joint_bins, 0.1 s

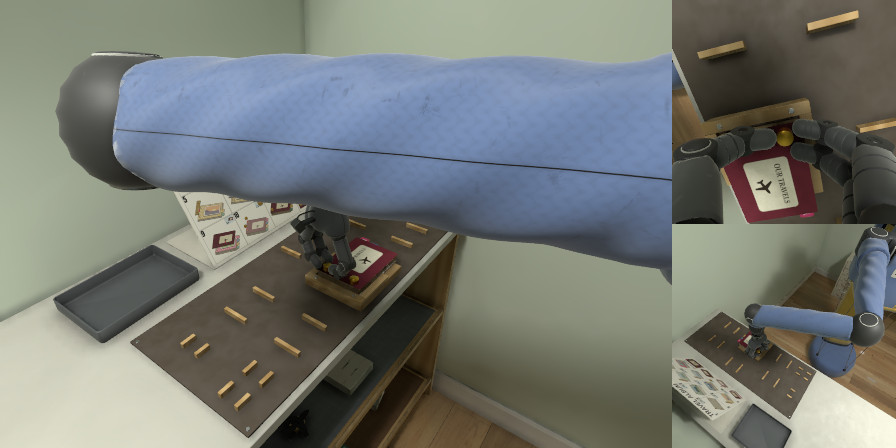R joints 87 2 104 97 76 -5 -153, 592 -705 43, 0 0 -100, 80 -59 0, 17, tips 0 -20 159, 15 19 160, -15 19 160. Torso joints 745. Base. Camera 358 16 633, 24 -81 -53, -96 -29 0

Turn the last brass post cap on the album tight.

128 128 128 128 128 128 128 27 128 128 128 128 128 128 128 128 128 128 128 128 128
